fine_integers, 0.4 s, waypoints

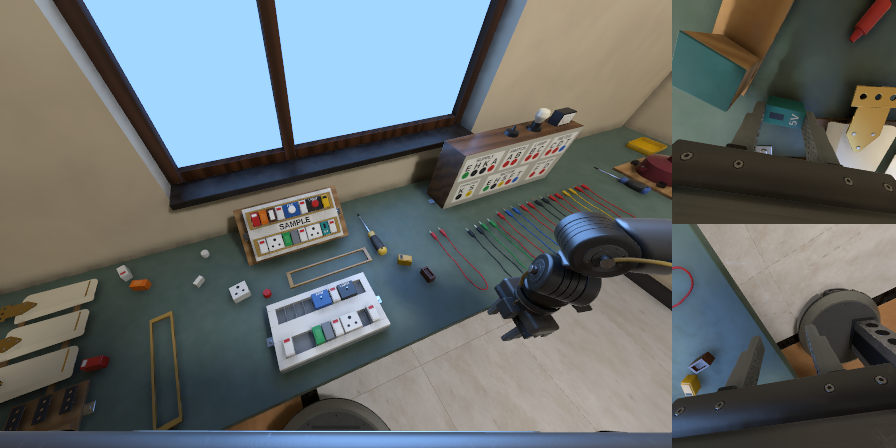R 341 -386 121, 0 0 -100, -99 -11 0, 50. L 126 805 28, 0 0 -100, 98 19 0, 43. Base. Head 0 48. Camera 129 0 705, 67 0 -74, 0 -100 0
34146,-38553,12143,23392,-20959,14,4976,12571,80540,2802,-20022,-24179,-11,4313,0,0,0,14,8373

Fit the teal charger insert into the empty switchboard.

34147,-38559,12140,23359,-20984,19,4976,16989,73417,9359,-23066,-21341,-5,3876,0,0,-1,-2,8373
